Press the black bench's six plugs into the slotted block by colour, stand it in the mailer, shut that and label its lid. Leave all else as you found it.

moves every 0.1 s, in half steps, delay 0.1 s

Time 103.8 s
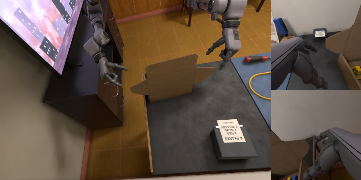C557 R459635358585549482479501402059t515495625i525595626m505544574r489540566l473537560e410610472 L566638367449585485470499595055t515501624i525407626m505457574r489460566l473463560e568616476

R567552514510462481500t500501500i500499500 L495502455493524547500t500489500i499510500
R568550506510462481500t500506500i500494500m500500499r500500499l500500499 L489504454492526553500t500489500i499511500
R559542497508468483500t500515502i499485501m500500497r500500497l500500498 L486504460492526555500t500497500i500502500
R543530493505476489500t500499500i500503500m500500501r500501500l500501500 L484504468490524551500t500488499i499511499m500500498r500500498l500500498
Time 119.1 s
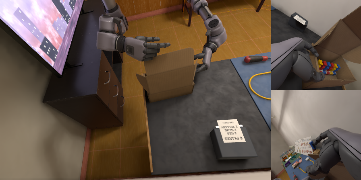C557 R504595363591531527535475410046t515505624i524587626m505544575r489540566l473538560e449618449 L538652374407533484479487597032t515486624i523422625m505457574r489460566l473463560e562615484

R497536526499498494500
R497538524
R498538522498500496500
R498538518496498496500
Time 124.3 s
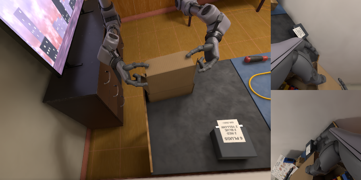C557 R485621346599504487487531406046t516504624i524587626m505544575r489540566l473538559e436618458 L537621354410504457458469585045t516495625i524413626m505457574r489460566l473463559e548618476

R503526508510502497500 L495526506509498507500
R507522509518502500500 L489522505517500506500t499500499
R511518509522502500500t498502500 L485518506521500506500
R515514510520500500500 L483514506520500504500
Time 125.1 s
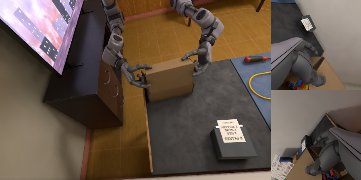C557 R489629350599505487486550415046t515504624i524587626m505544574r489540566l473538559e445617461 L532629357410506456459450576046t515496624i524413626m505456574r489460566l473463559e538617476

R510512515502500502500 L487512511502502498500m500500501
R506514517494500501500 L490512515494500497500
R500514518484498500500 L494512517487500494500t499498500
R498514522480498502500 L496514520481502494500t499498500
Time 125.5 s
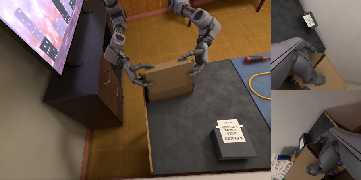C557 R490631354599506487486548413045t515505624i524587626m505543574r489540566l473538559e446617464 L530631360410506457459452578045t515495625i524413626m505456574r489460566l473463559e536616479

R496514520478498501500 L498514518479502492500
R496516518478500501500t499503499 L498514518479500492500t500497500i500503500
R496516518478500501500 L498516518479500492500t500492500i499509500m500500497r500500498l500499498
R496516516478498501500m500501500 L500518518479502492500t500487500i499514499r500500497l500500497
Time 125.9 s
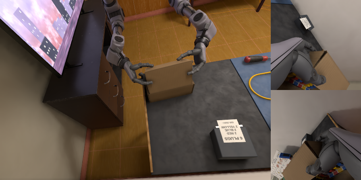C557 R489634357599505487486533407044t514506624i524588626m505543574r489540566l473538559e442616469 L529634363410505457457467584043t515494625i524415626m505456574r489460566l473462559e539616484

R494518513478496501500 L500518516481504492500t500490500i499509500m500500497
R493518511479494504500t500500501 L500518514483506490500t500493500m500500497r500500497l500500498
R493518511481492506500 L503520512485508488500t500495500i500503500m500500497r500500497l500500498
R493518509481490508500t501501501 L505520511485510486500t500497500i500501500m500500497l500500498
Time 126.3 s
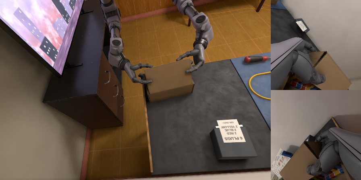C557 R488638360599506490489519402045t514506624i524588626m505544574r489540566l473538559e435615469 L529637366409506460459482589040t515492625i524418626m505456569r489460562l473462556e546616487

R491518507479488510500 L507522511483512486500t499498500i500499500m500500498r500499498l500499498
R491518505479486510500 L507522509484512484500i500499500m500500499r500499500l500499500
R491518505479486510500t500501500i500499500 L507520507484514484500t498498500i500499500m500500502r500500501
R492518503479488510500t500505500i500494500m500500499r500500499 L507520507484514482500t498498500m500500503r500500502l500500502
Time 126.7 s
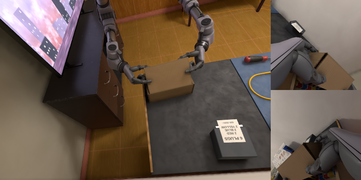C557 R487642362599512498497503400046t515505625i524588626m505544574r489540566l473538559e427616465 L530642369406512467466496594044t516495625i524415626m505456568r488459561l473461555e554616486

R493516505477490511500t500510500i499490500m500500497r500500497l500500497 L507518507482510480500m500500503r500500502l500501502
R495518507474494515500 L505518509480506478500m500500502r500500502
R495516509474496519500t500508500i500494500m500500497r500500497 L503516510479504473500t499492500i500505500r500500501
R495516511473500523500t499506500i500496500m500500497r500500497l500500498 L503514510479502469500t500490500i500507500m500500498r500500498l500499498
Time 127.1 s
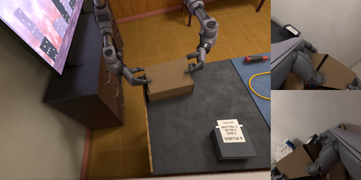C557 R486645363598520500503488401044t516506624i524585626m505544571r489540563l473538557e424615464 L531645370407520469471512595045t515495625i524415626m505456571r489459563l473462557e558616485

R497512510478500520500t499504500i500498500m500500497l500500498 L501510508485500474500m500500497l500500498
R497508508484500514500t499502500i500499500m500500497r500501498l500501498 L499508508490498481500t500493500i500505500m500500497r500500497l500500498
R500504504491500509500t499501500m500500499r500501500l500501500 L500504504495498489500t500496500i500503500m500500497r500499498l500499498
Rt499500500m500500501r500500501l500500501 Lt499497500i500502500m500500499l500499499
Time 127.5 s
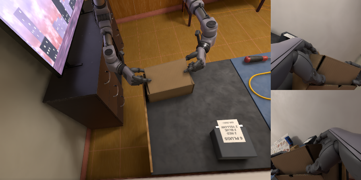C557 R485648365594533496505474404043t515507624i524586626m505544567r488541560l473539554e424615466 L531647372412533466474526593042t515493625i524415626m505456567r488459560l473462554e557615487

Ri500499500m500500503r500500502l500500502 Lt499499500m500500501r500500501l500500501
R500500500t500499500r500499502l500499502 Li500501500m500500503r500501502
R500500502502500500500i500499500 Lt500499500m500500502
R502500504506500505500m500500499r500500499l500500499 L500500504504500496500t500499500i500501500m500500499r500500499l500500499
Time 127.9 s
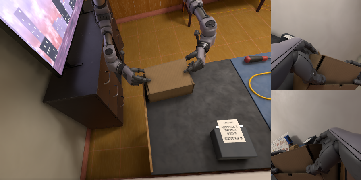C557 R485648365594533496505474404044t515506624i524587626m505544570r489540562l473538556e424615466 L531647372412533466474526593043t515493625i524415626m505456569r489459561l473462555e557615487

R501500508509502509500i500499500m500500498 L499500508513500493500t500499500i500501500r500499498l500499499
R501502512519502514500i500501500 L497502512523500491500t499500500i500499500m500500498
R500506518528502519500t500499500 L496506516533498492500
R498510516538500518500 L498510516541498497500t500501500i500501500
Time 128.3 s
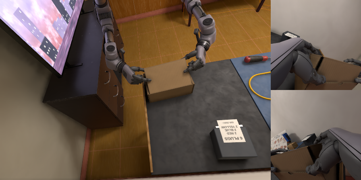C557 R485648366592540499506483402046t515506624i524590625m505544569r489541561l473538555e429615470 L531648374414541470475517595045t514494625i524411626m505456567r488458559l473461554e551615489

R498514514547500513500i500499500 L498514514548500501500
R499514508547500509500i500497500 L499514508548500505500
R500512504543500507500 L500512504544500505500
R500510504530500505500 L500510504530500503500
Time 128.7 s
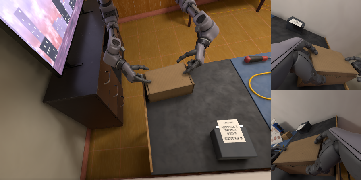C557 R484650369588547512506515401048t515505624i525591625m505544568r489541561l473538555e436616468 L531650376413546484475485596046t515495625i524411626m505456567r488458559l473461554e545616486

R500504504516500504500i500497501 L500504502516500502500i500502501
R498494504 L502494502
R494484503i500497501 L504482504
R492466501i500499500 L507466505i500499500m500500501r500500501
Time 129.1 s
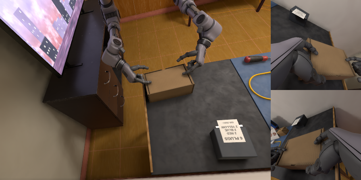C557 R484650370587547517505525403047t515505624i524588626m505544568r489541561l473538555e436616467 L531650377412547489475475593045t515495625i524413627m505456567r488458559l473461554e545616484

R490456497t500499500i500501500m500500503r500500502l500500502 L510456501t500501500i500498499m500500504r500501504l500501503
R492462497i500502500m500500504r500500504l500499503 L510462499t500502500i500497499m500500505r500501505l500501504
R494474497m500500504l500499503 L506474501m500500505r500501505l500501504
R496486500t500499500m500500503l500500502 L502488500l500501503
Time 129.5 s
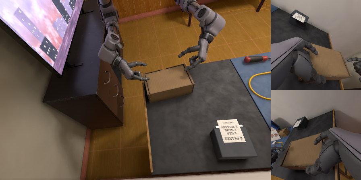C557 R482643369587547517505525403047t515504624i524589626m505544572r489541564l473538558e434616467 L533643377412547489475475593047t514496625i524411626m505456571r489459563l473462557e547616485

Rr500500501 L502494500m500500502
R500500500l500500501 Lr500500501
Lm500500501
hold
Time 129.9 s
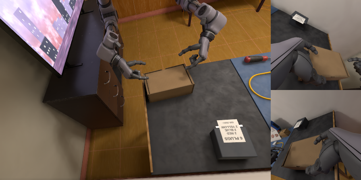C557 R482642369587547517506525403048t514503624i524589626m505544574r489541565l473537559e433616467 L533641377412547489475475593048t514496625i524410626m505456574r489460566l473463559e548616485

hold
B504501498
B516503492
B532506484
B543508479
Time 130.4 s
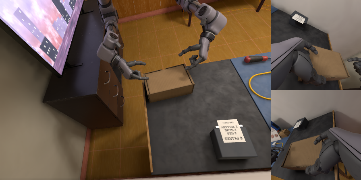C557 R482642367587547516504525403048t514503624i524589626m505544574r489541565l473537559e436616463 L533642374412547490476475594048t514496625i524410626m505456574r489460566l473463559e550616479

B543509479
B532507484
R498502506502500500500r500499501 B515503492
R498502508
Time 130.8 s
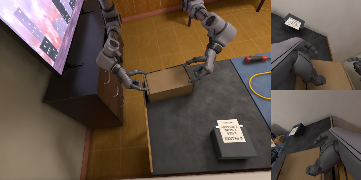C557 R482641351588547511499525403048t514503624i524589626m505544574r489541565l473537559e440616452 L534641355412547495481475595048t514496625i524410626m505456574r489460566l473463559e556616463

hold
hold
hold
hold
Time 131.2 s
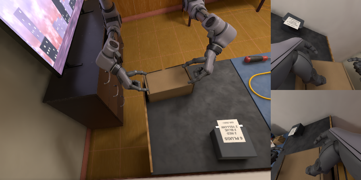C557 R482642352588547511499525403048t514503624i524589626m505544574r489540566l473537559e440616453 L534641357412547495481475595048t514496625i524410626m505456574r489460566l473463559e555616463

hold
hold
hold
Lt501501500i500499500m500500501
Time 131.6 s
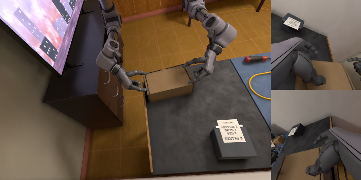C557 R482642352588547511499525403048t514503624i524589626m505544574r489540566l473537559e440616453 L534641357412547495481475595048t514496625i524410626m505456574r489460566l473463559e555616463

Lt501504500i500495501m500499512
Lt500510500i501493501m500491532
Lt500513499i501488499m500462546
Lt500511498m500441537
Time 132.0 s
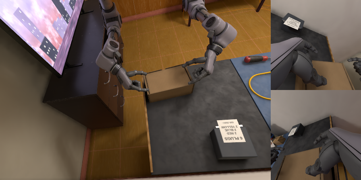C557 R482642352588547511499525403048t514503624i524589626m505544574r489540566l473537559e440616453 L534641357412547495481475595067t515506625i525402626m505446608r489460566l473463559e555616463

Li501493498m500455519
Lm500474502
Lm500489499
hold
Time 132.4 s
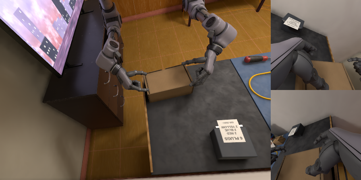C557 R482642352588547511499525403048t514503624i524589626m505544574r489540566l473537559e440616453 L534641357412547495481475595096t515512623i526396625m505398625r489460566l473463559e555616463

hold
hold
R502500500496496500500t501502500 L504500494496500498500t500492501i500503500m500504500
R502500500490494502500t501504500i500498500 L509500488492500498500t500489501i499506500m500507500
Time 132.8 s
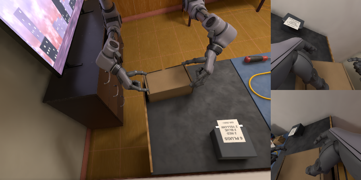C557 R482642352588547512500525403048t515504624i524589626m505544574r489540566l473537559e440616453 L534641356412547494481476595096t515510623i526397625m505395625r489460566l473463559e556616463

R504500498482488501500 L517502475484502493500t500487501i499508500m500510500
R506500498474480503500t500504500 L524504465476502491500t500488500i499508499m500510500
R508498496466474502500t500504500i500498500 L528506453468502489500t500489500i499508499m500511500
R510498496460470504500i500498500 L533508445465502488500t500489500i499509500m500511500
